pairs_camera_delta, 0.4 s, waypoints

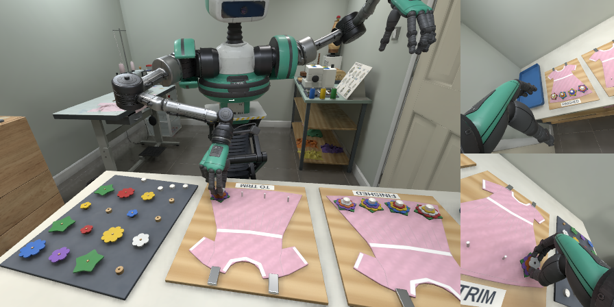R -30 108 718, 3 91 42, -34 40 -85, 21, tips 16 28 124, 24 63 125, 6 63 125, -10 43 56, -22 42 51. L 463 -293 639, 3 89 45, -13 -44 89, 96, tips 15 12 123, 21 -106 124, 4 -106 125, -13 -107 122, -28 -104 102. Base. Camera 1264, -3 -89 -45

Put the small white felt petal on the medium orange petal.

R: position x=-3 y=+6 z=+2 rotation rx=-0.1 ry=+0.0 rz=+0.0 grip=-15 thumb thumb_x=+1 thumb_y=+11 thumb_z=-3 index index_x=-1 index_y=-5 index_z=-2 middle middle_x=+0 middle_y=-7 middle_z=-3 ring ring_x=+0 ring_y=+0 ring_z=+0 little little_x=+0 little_y=+0 little_z=+0 | L: position x=+0 y=+0 z=+0 | base forward=+0 left=+0 turn_left=+0.0
